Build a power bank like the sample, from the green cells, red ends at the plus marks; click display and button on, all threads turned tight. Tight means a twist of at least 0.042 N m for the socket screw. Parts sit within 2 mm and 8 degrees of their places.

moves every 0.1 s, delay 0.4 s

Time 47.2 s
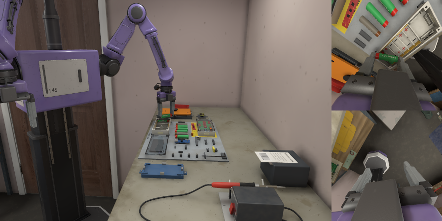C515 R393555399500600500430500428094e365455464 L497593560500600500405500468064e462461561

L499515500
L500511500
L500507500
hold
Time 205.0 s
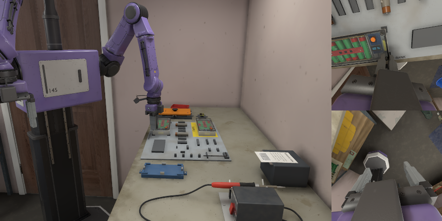C515 R394555399500600500430500428094e365455464 L483599524500600501482501402012e463464537

L500500500500433500500e495501490
L500500500500433500500
L500500500500433499500
L500500500500433499500
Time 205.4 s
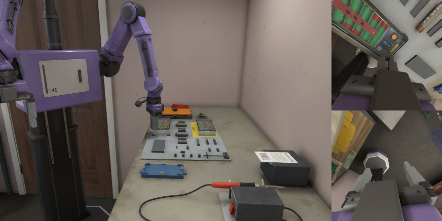C515 R394555399500600500430500428094e365455464 L483600524500600501561501421012e460464531

L500500500500433500500
L500499499500433500500
L500500499500437500500
L500500500500457500500
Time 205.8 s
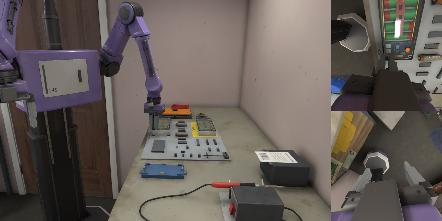C515 R394555399500600500430500428094e365456464 L483600524500600500600500492012e458465527

L500500500500479500500
hold
hold
L500500500500500500500
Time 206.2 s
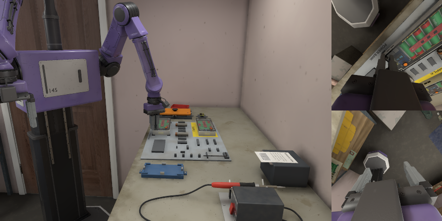C515 R393555399500600500430500428094e365456464 L483600524499600500579500562012e454466520

L500500500500500500488
hold
hold
hold
L500500500500504499500
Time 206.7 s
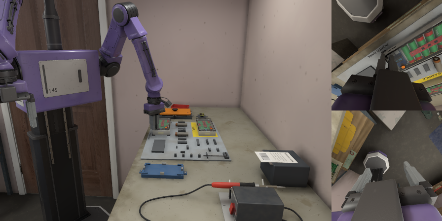C515 R394555399500600500430500428094e365456464 L483600524499600500575500566012e454466520

L500500500500523500500
L500500501500545500500
L500500501500561500500
L500500501499566500500
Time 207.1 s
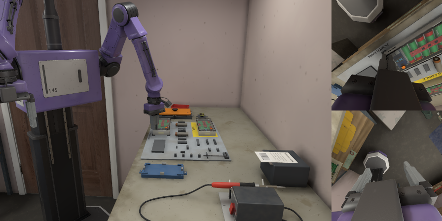C515 R393555399500600500430500428094e365456464 L483600524499600500575500566005e454466520

L500500501499567500500
L501500501500567500500
L501500501500567500500
L501500501500567500500
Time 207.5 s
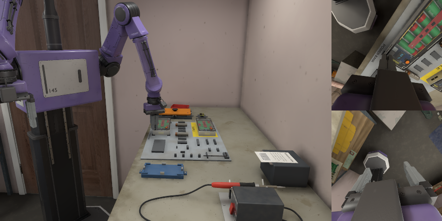C515 R393555399500600500430500428094e365456464 L483600524500600500599500517005e457465525

L501500500500567500500
L501500501500567500500
L501500500500567500500
L501500500500567500500
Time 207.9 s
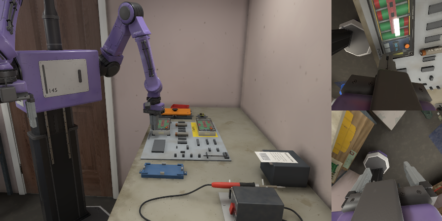C515 R393555399500600500430500428094e365456464 L483600524500600500579500439005e460464531

L501500500500567500500
L501500500500567500500
L501500500500567500500e509502521
L501500500500567500500
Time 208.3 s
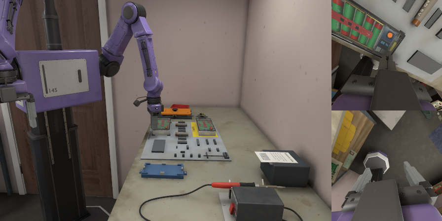C515 R393555399500600500430500428094e365456464 L483600524500600500507500400005e463464536

L501500500500567500500
L501500500500567500500
L501500500500567500500
L501500500500566500500
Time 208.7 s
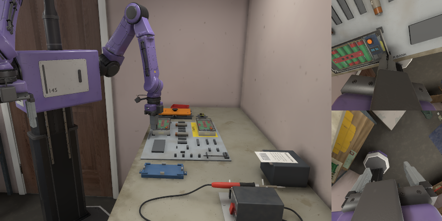C515 R393555399500600500430500428094e365456464 L483600524500600500431500428005e466465543

L501500500500566500500e514512537
L501500500500567500500
L501500500499567500500
L501500500499567500500
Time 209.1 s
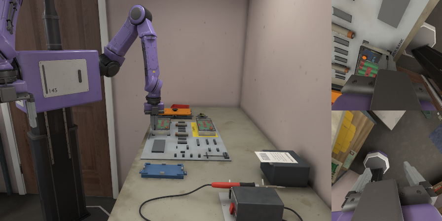C515 R393555399500600500430500428094e365456464 L483600524500600500400500502005e469467552

L501500500500567500500e511520536
L501500500500567500500
L500500500500567500500
L500500500500567500500e506521528
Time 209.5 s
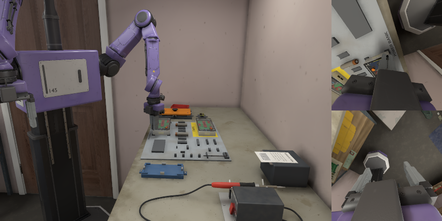C515 R393555399500600500430500428094e365456464 L483600524500600500434500575005e474473566

L500500500500567500500
L500500500500567500500e504521525
L500500501500568501500
L499500501500564501500e502519519
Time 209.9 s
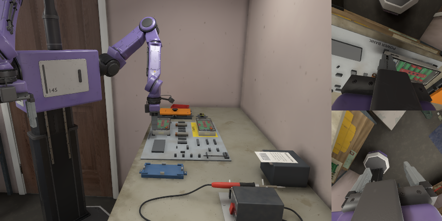C515 R394555399500600500430500428094e365455464 L483600524500600500511500599005e477480576

L500500501500545500500
hold
hold
hold
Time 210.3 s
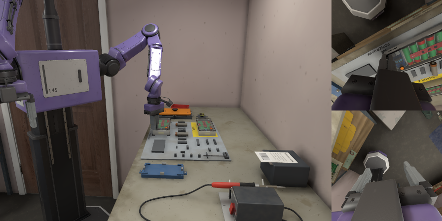C515 R393555399500600500430500428094e365456464 L483600523500600500581500559006e478487584

hold
L501500501500500500510
L501500501500500500507
hold
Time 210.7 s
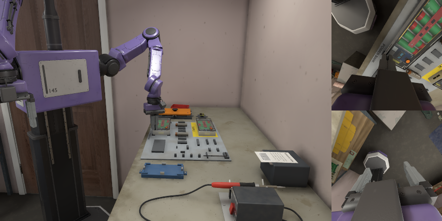C515 R393555399500600500430500428094e365456464 L483600523500600500594500533005e478489586

hold
L499495500501498500500
L500487499501497500500
L503481493500488500500
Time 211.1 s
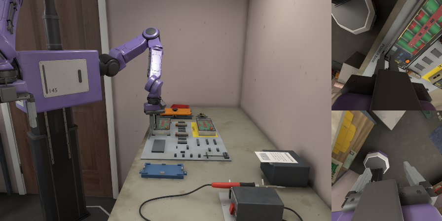C515 R394555399500600500430500428094e365456464 L484600524500600500595500532012e478489586

L507482485500476500500e498487490
L512487477500462500500e504488478
L515493472500453500500
L517498468500447500500
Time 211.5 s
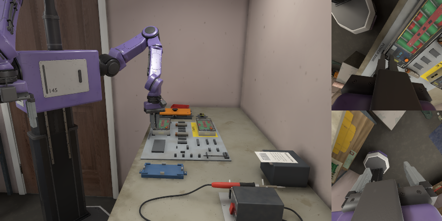C515 R394555399500600500430500428094e365456464 L484596523500600500593500537012e477486586

L517499466500445500500
L516500466499444500500
L516500466499444499500e501489453
L517500467499444499500
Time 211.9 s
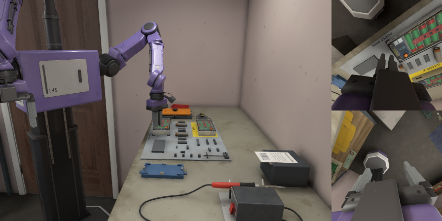C515 R394555399500600500430500428094e365456464 L489593514500600500561500579012e479481575

L517500467500445500500
L517500467500445500500
L517499467500445500500
L517499466499444499500
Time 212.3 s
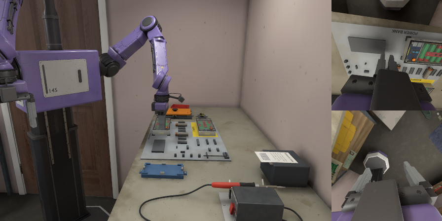C515 R393555399500600500430500428094e365455464 L495593502500600500496500600012e479477557

L517499467499444499500
L517500467500444499500
L518500467500445500500
L518500467500445500500
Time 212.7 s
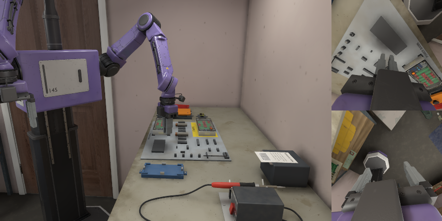C515 R394555399500600500430500428094e365455464 L501593490500600500434500575012e477475541

L517500467499445500500
L517501468500445499500
L516502468500446499500
L514508471500452499500
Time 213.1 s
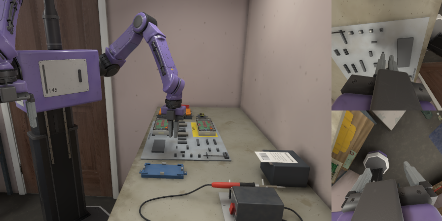C515 R394555399500600500430500428094e365455464 L507593478500600500401500515012e474478526

L511516477499462500500
L508521486499475500500
L504520493
L502515498
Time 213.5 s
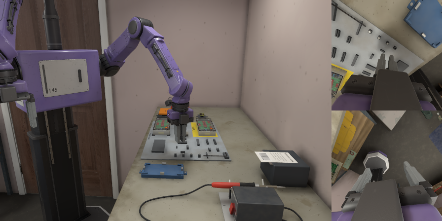C515 R393555399500600500430500428094e365455464 L513594467500600501413500451012e470484513

L500508500500499499500
hold
hold
hold
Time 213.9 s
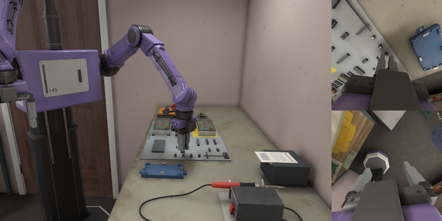C515 R394555399500600500430500428094e365455464 L515601463500600500425500433012e471491509

hold
L500503500
L500506500
L500508500
L500506500
hold
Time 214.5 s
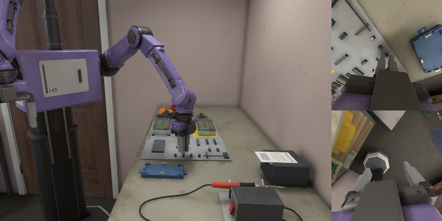C515 R394555399500600500430500428094e365455464 L515601463501600500426501433012e471491508

hold
L500500501500500500488
hold
hold
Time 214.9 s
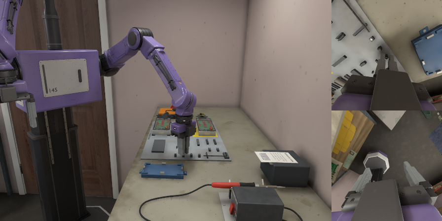C515 R394555399500600500430500428094e365455464 L515604463500600500426501433012e471493508

hold
hold
hold
hold
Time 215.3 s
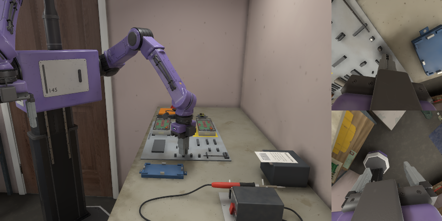C515 R393555399500600500430500428094e365455464 L515604463501600500426501433005e471493508

L500491500
L500480501500498500500
L499468507500492500500
L497463516500483500500
L496468529500469500500
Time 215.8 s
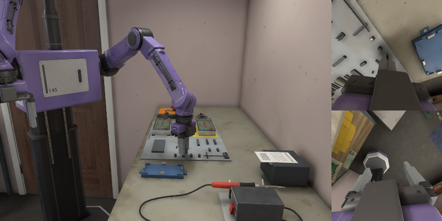C515 R393555399500600500430500428094e365455464 L515604463500600500426501433005e471492508

L495478540500457501500
L495489547500449501500
L495496549500446500500
L494499549501445500500
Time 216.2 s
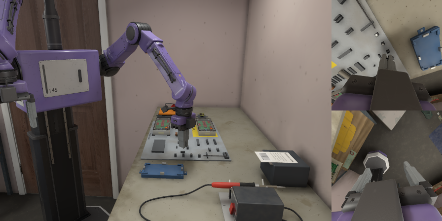C515 R394555399500600500430500428094e365455464 L515593467501600500435501424005e467482512

L494500550501445500500
L494500550500446500500
L495500550500446500500
L495500550500446500500
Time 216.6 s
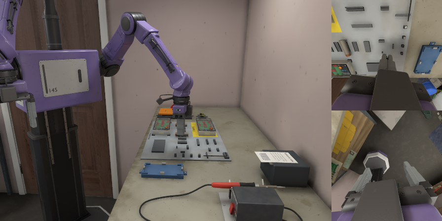C515 R394555399500600500430500428094e365455464 L513589483500600500492500400005e462474515

L494500549501445501500
L494500549501445500500
L494500549501446500500
L494499550500446500500
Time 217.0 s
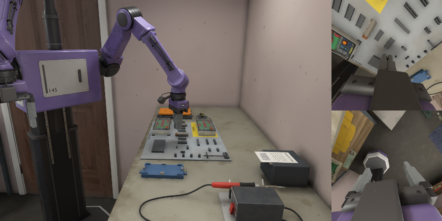C515 R393555399500600500430500428094e365455464 L511589501500600500556500417005e458470517

L494499549500446500500
L494500550500445500500
L494500550501446500500
L494500549501446500500
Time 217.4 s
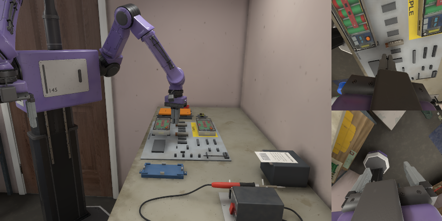C515 R393555399500600500430500428094e365455464 L509589518500600500596500471005e457468519

L494500549501446500500
L494500549501446500500
L494500550501446500500
L495500548500447500500
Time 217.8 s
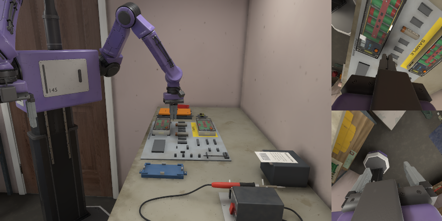C515 R394555399500600500430500428094e365455464 L507589536500600499593500538005e458467522

L495501546500449500500e515508507
L495507539501456500500e518510508
L496513531501466500500e519512509
L497517519501479500500
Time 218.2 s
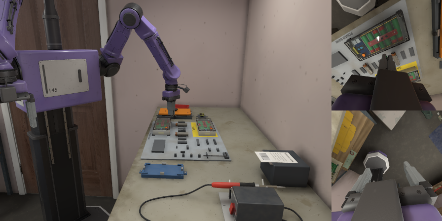C515 R393555399500600500430500428094e365455464 L504589554500600500548500587005e462468525

L499518510500489500500
L500514503
L500509500
L500504500
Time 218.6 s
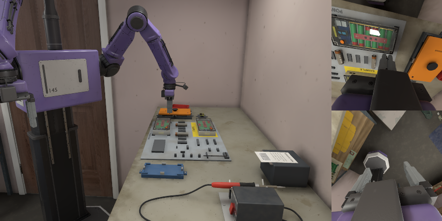C515 R393555399500600500430500428094e365456464 L503592567500600499499501600005e469472529

hold
hold
hold
L500501499
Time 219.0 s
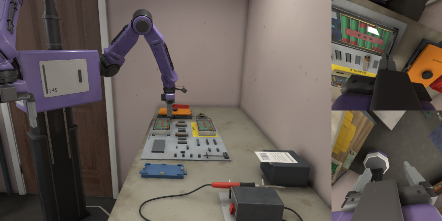C515 R394555399500600500430500428094e365456464 L503596569500600499493501600005e472474531

L500503499
L500504500
L500505500
L500504500
L500504500
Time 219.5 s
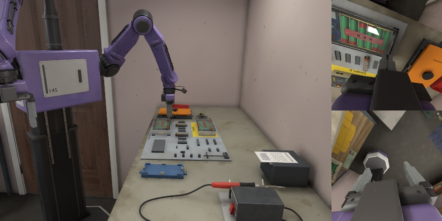C515 R394555399500600500430500428094e365456464 L503597569500600499493501600005e472474531

hold
hold
hold
hold
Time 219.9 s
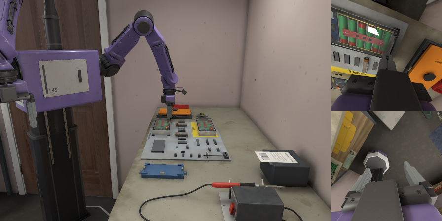C515 R394555399500600500430500428094e365456464 L503599569500600499493501600005e473474532

L500501500500524500500
L500501500500547500500
L500501500500563500500
L500501500500567500500
L500501500500568500500
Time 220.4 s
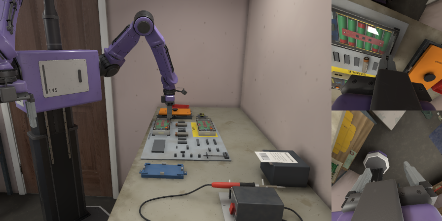C515 R393555399500600500430500428094e365456464 L503599569500600499494501600005e473474532

L500501500499568500500
L500501500499567500500
L499501500499567500500
L499501500500567500500
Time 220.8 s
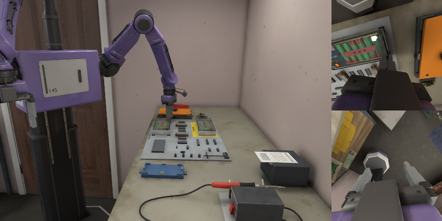C515 R393555399500600500430500428094e365456464 L503599569500600500563500577005e472471540

L499501500500568501500
L499501500500568501500
L500501500500567501500
L500501500499567500500
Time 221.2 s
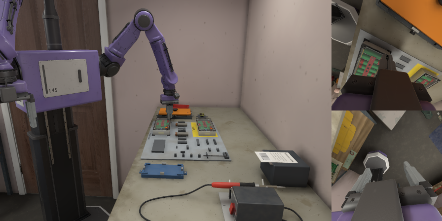C515 R393555399500600500430500428094e365456464 L503599569500600500600500505005e471468549

L499501500499567501500
L499501500500567501500
L499501500500567500500
L499501500500567500500
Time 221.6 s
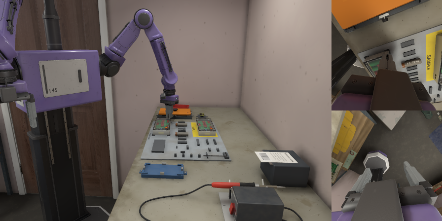C515 R393555399500600500430500428094e365456464 L503599569500600501571500429005e470467557

L499501500500567500500
L499501500500567501500
L500501500500567501500e498502516
L500501501500568501500e500501506
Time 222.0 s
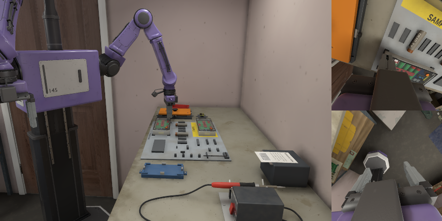C515 R394555399500600500430500428094e365456464 L503599569500600500495500400005e468467565

L500501501500568500500e500501502
L500501500500567500500e500500500
L500501500500567500500e501500499
L499501500500567500500e501500500
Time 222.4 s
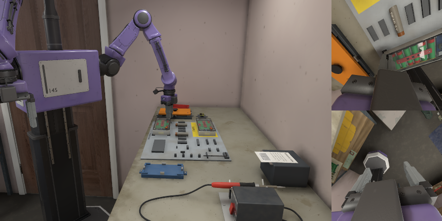C515 R393555399500600500430500428094e365455464 L502599569500600500423500436005e467468572

L499501501500567500500e500500500
L499501501500567500500e500501500
L499501501500567500500e500501502
L499501500500567500500
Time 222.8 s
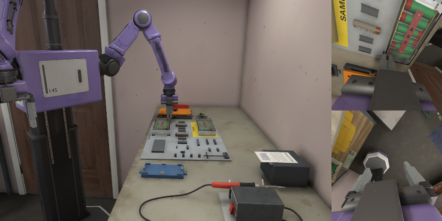C515 R393555399500600500430500428094e365455464 L502599569500600500401500514005e467468572

L499501500500567501500e497504516
L499501500500567501500e498503513
L499501500500564501500e500503507
L499502500500544500500
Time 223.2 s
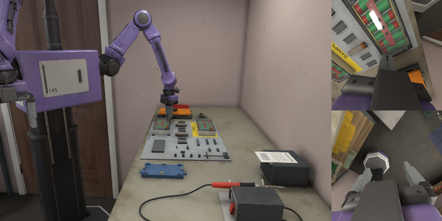C515 R393555399500600500430500428094e365455464 L502599569501600500444501583005e467468573

L499502500500522500510
L499502500500506500508
hold
hold
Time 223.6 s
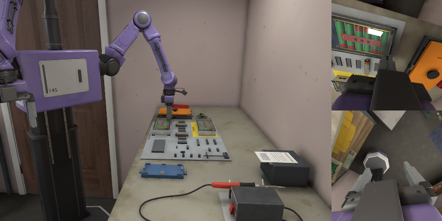C515 R393555399500600500430500428094e365455464 L502599569500600500521500598005e466469577

L500499500500496500500
L500498500500477500500
L500499500500455500500
L500499500500439500500
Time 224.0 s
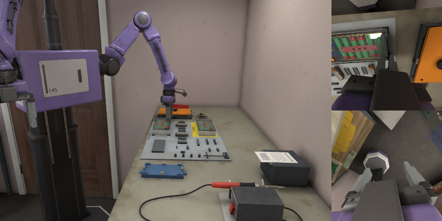C515 R394555399500600500430500428094e365455464 L502599569500600500532500595013e466469577

L500500500500434500500
L500500500500433500500
L500500500500433500500e505498474
L500500500500433500500
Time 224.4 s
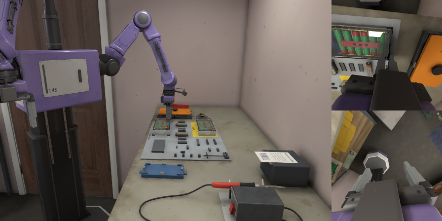C515 R393555399500600500430500428094e365455464 L502599569500600500498500600013e467468572

L500500500500433500500
L500500500500433500500
L500499500500433500500
L500500500500433500500e504502474
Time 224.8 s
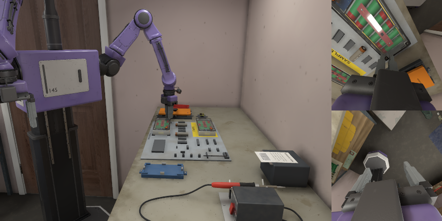C515 R393555399500600500430500428094e365455464 L502599569500600500425500566013e469467563

L500500500500433500500
L500500500500433500500
L500500500500433500500
L500500500500433500500
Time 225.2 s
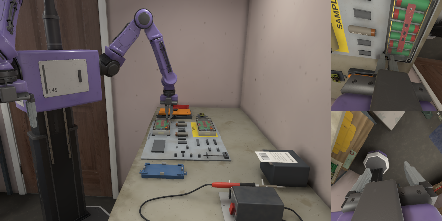C515 R394555399500600500430500428094e365456464 L502599569500600500401500488013e470468555

L500500500500433500500e504507472
L500500500500433500500
L500499500500433500500
L500500500500433500500
